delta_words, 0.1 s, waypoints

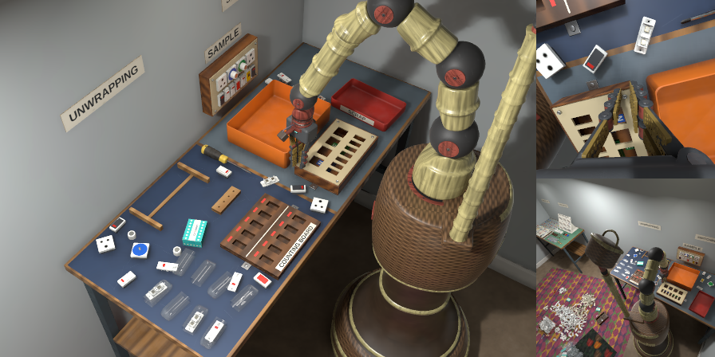R 102 1410 1326, -1 100 0, -69 0 73, 15. Base. Camera 1474, 0 75 66, 100 0 0

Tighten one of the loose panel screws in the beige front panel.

R down 1 near 1 ccw 1 open 1 B500500500
